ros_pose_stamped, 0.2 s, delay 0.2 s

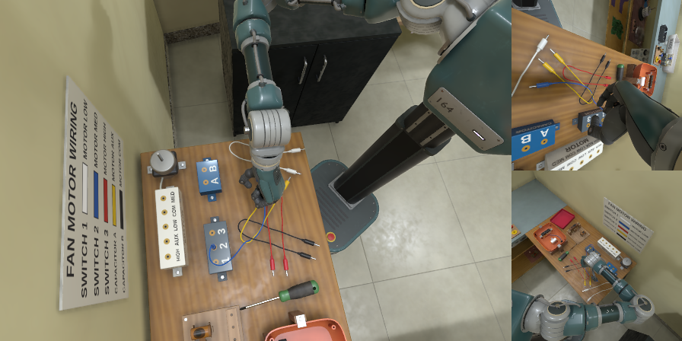R 430 -165 144, 50 -26 -82, -23 88 -41, 10, tips 17 29 106, 18 65 108, 6 43 74, -10 40 66, -21 39 60. Base. Camera 578 -34 865, -25 -22 -94, -77 64 6
pose: {position: {x: 0.4296, y: -0.1653, z: 0.1440}, orientation: {x: -0.167, y: 0.940, z: -0.178, w: 0.237}}
gripper: {position: 0.0096}
thumb: {thumb_x: 0.0170, thumb_y: 0.0293, thumb_z: 0.1062}
index: {index_x: 0.0175, index_y: 0.0648, index_z: 0.1077}
middle: {middle_x: 0.0064, middle_y: 0.0432, middle_z: 0.0739}
ring: {ring_x: -0.0096, ring_y: 0.0401, ring_z: 0.0657}
little: {little_x: -0.0214, little_y: 0.0390, little_z: 0.0595}
base: {forward: 0.0000, left: 0.0000, turn_left: 0.000}

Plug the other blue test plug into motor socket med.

pose: {position: {x: 0.3962, y: -0.1836, z: 0.1288}, orientation: {x: -0.279, y: 0.937, z: -0.172, w: 0.119}}
gripper: {position: 0.0097}
thumb: {thumb_x: 0.0169, thumb_y: 0.0291, thumb_z: 0.1060}
index: {index_x: 0.0175, index_y: 0.0651, index_z: 0.1076}
middle: {middle_x: 0.0063, middle_y: 0.0439, middle_z: 0.0733}
ring: {ring_x: -0.0096, ring_y: 0.0400, ring_z: 0.0658}
little: {little_x: -0.0213, little_y: 0.0390, little_z: 0.0593}
base: {forward: -0.0002, left: 0.0000, turn_left: 0.000}
